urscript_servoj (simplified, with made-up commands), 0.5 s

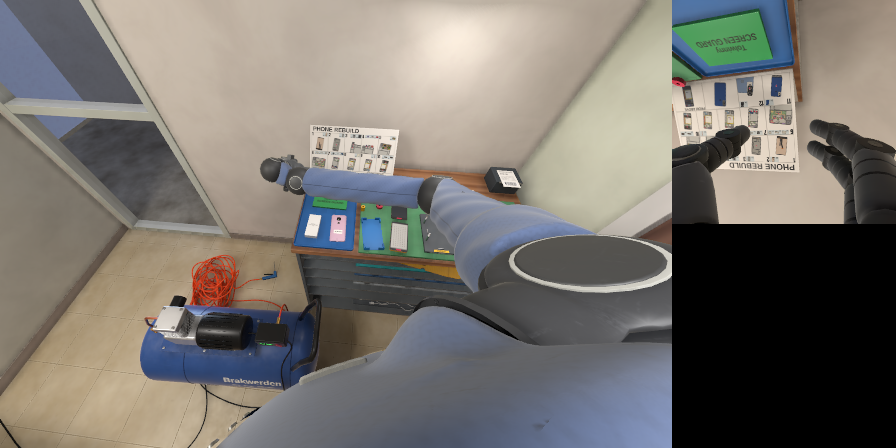R joints 47 36 -67 97 17 -98 -9, 923 -307 197, 56 -58 -59, 73 68 3, 76, tips 0 -56 177, 15 43 178, -15 43 178. Torso joints 930. Base. Head -28 52. Camera 124 -42 878, 54 -29 -79, -47 -88 0
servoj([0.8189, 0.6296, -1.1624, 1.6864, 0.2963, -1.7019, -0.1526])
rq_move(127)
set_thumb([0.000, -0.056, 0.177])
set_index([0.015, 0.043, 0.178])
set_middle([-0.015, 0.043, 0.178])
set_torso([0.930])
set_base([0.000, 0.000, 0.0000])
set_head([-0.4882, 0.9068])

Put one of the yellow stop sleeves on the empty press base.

servoj([1.0796, 0.7883, -1.6641, 1.7023, 0.2943, -1.7329, 0.4893])
rq_move(197)
set_thumb([0.000, -0.035, 0.177])
set_index([0.015, 0.020, 0.178])
set_middle([-0.015, 0.020, 0.178])
set_base([0.000, 0.000, -0.0014])
set_head([-0.4865, 0.9072])
